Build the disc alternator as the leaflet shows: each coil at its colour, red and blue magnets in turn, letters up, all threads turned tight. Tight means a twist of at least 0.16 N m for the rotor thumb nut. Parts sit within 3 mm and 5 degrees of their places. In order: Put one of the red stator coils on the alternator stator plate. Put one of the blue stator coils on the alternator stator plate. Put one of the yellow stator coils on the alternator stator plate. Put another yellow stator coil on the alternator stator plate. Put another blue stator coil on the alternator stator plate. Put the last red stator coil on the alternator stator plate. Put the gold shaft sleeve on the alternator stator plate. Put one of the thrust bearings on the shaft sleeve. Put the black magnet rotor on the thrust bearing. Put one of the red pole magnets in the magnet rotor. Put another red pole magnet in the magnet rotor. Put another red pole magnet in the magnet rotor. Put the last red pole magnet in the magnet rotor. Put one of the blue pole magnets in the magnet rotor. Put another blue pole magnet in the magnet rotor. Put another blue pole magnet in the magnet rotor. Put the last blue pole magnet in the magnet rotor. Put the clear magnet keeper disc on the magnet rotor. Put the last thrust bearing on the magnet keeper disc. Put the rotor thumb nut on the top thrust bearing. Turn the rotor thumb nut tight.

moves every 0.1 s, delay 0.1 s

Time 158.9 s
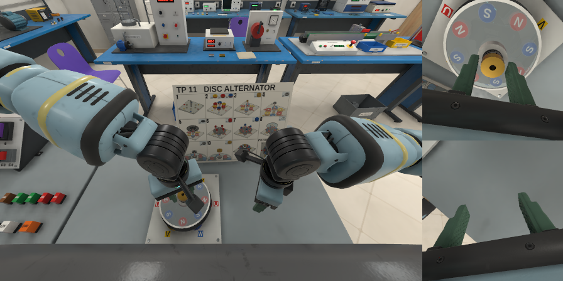C550 R536608288500600500539500592070e613555286 L480606288500600500413500451039e412515295 E500550

L500500500500449500500
L500500500500449500500e503495499
L500500500500453500500
L500500500500471500500
L500502500500489500500
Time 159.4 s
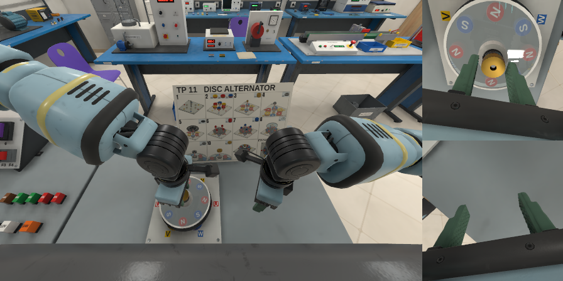C550 R536608289500600500539500592070e613555286 L480606288500600500488500401039e413513294 E500550

hold
L500500500
L500500500500501500482
hold
L500500500
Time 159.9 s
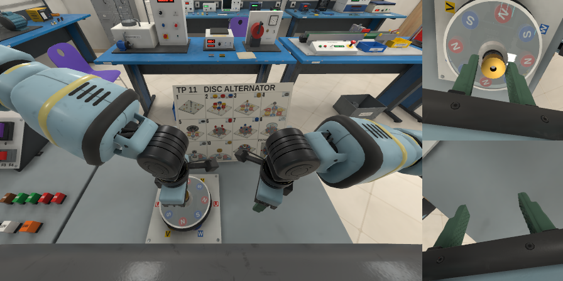C550 R536608289500600500539500592070e613555286 L480606288500600500498500400039e413513295 E500550

hold
L500500501500503500500
L500500501500518500500
L500500501500535500500e499500500
L500500501500543500500
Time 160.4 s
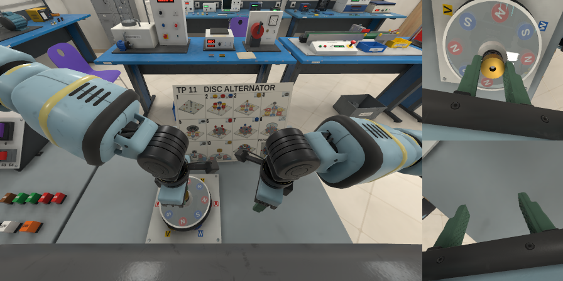C550 R536608289500600500539500592070e613555286 L480606288500600500486500401031e413514295 E500550

L500500500500545500500
L500500500500545500500e498503501
L500500500500544500500
L500500500500544500500e499500500
L500500500500543500500
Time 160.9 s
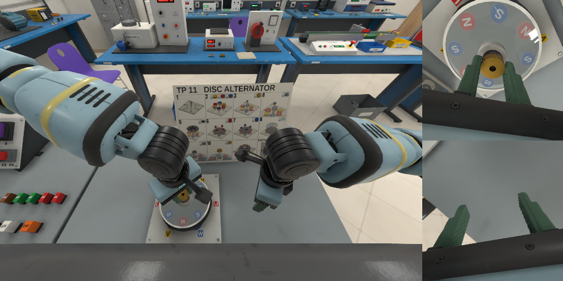C550 R536608289500600500539500592070e613555286 L480607288500600500418500443031e413516295 E500550

L500500500500534500500
L499499500500525500500
L499499500500520500500
L499499500500519500500e500498499
L499499500500519500500
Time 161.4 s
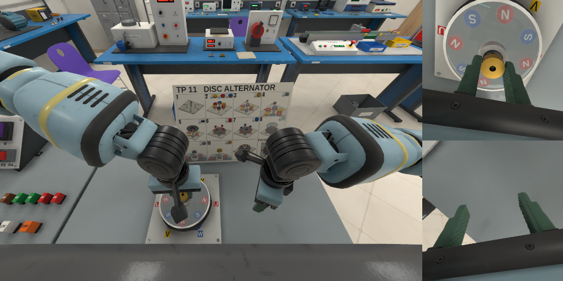C550 R536608288500600500539500592070e613555286 L480606288500600500400500498031e412517295 E500550

L499499500500519500500
L499499500500515500500
L499499500500510500500
L499499500500507500500
L499499500500507500500
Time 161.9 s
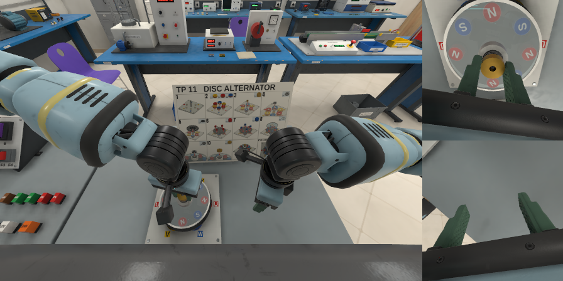C550 R536607288500600500539500592070e613555286 L480606288500600500403500526031e412516295 E500550

L500500500500499500500
hold
hold
hold
hold
L500500500500498500510
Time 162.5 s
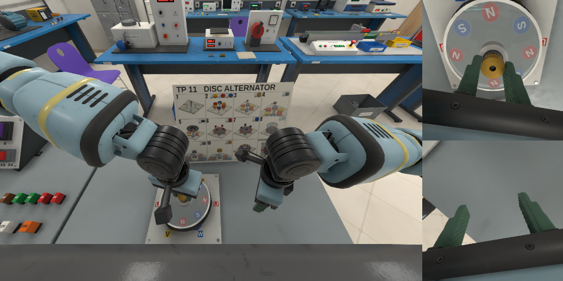C550 R536607288500600500539500592070e613555286 L481606288500600500404500528031e412517295 E500550

L500500500500498500508
hold
hold
L499496500
L499484500
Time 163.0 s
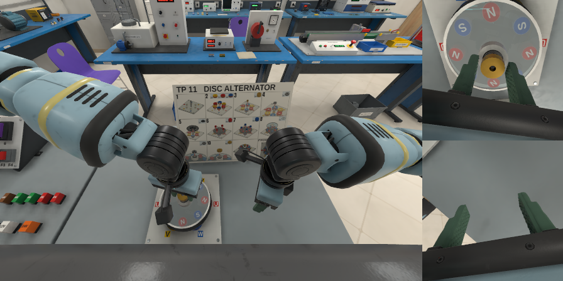C550 R536607288500600500539500592070e613555286 L481606288500600500404500527039e412517295 E500550

L495471500
L484462500e476478481
L471459499500500500531e463480473
L461463498e453487467
L454470498e449496463
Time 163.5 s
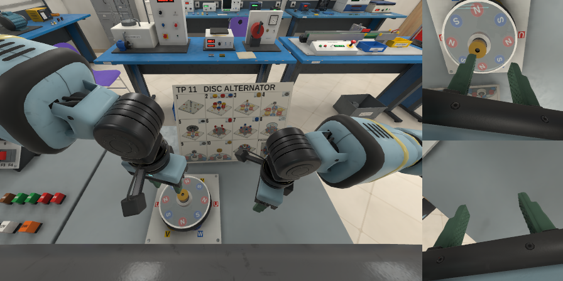C550 R536608288500600500539500592070e613555286 L471588288500600501404500527053e401509287 E500550

L452475499e450503460
L455481500e455514464
L466491499e467521476
L478498500499500501500
L490501501
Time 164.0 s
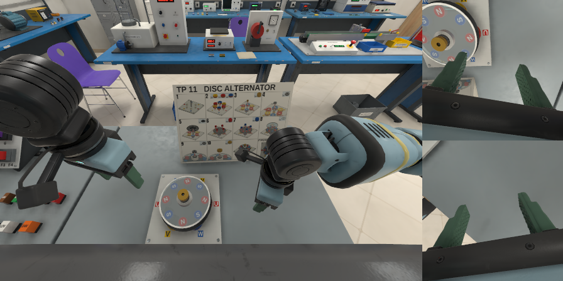C550 R536607288500600500539500592070e613555286 L450578287501600501404500527070e376513268 E500550

hold
hold
hold
hold
hold
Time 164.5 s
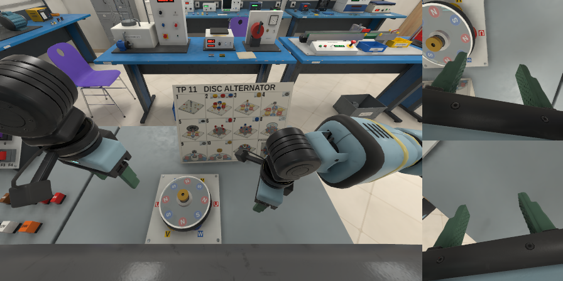C550 R536607288500600500539500592070e613555286 L448578287500600500404500527070e374514267 E500550

hold
hold
hold
hold
hold
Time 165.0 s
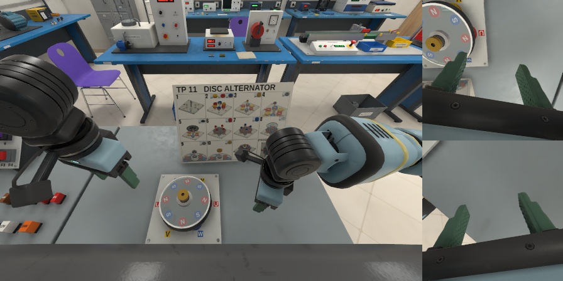C550 R536607288500600500539500592070e613555286 L448579287500600500404500527070e374514267 E500550

done
